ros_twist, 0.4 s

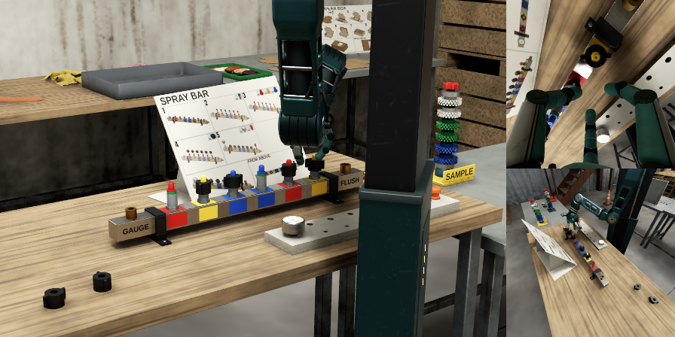R 145 -359 135, 0 0 -100, -84 55 0, 44, tips 0 -24 149, 29 17 152, -29 17 152. Base. Camera -283 1443 647, 28 -92 -28, -96 -30 0

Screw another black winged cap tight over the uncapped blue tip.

twist: {linear: {x: 0.093, y: 0.135, z: 0.087}, angular: {x: 0.01, y: 0.01, z: 0.43}}
gripper: {position: 0.047}
thumb: {thumb_x: 0.000, thumb_y: -0.008, thumb_z: 0.003}
index: {index_x: 0.002, index_y: 0.001, index_z: 0.002}
middle: {middle_x: -0.004, middle_y: 0.001, middle_z: 0.002}
cmd_vel: {linear: {x: 0.000, y: 0.000}, angular: {z: 0.000}}
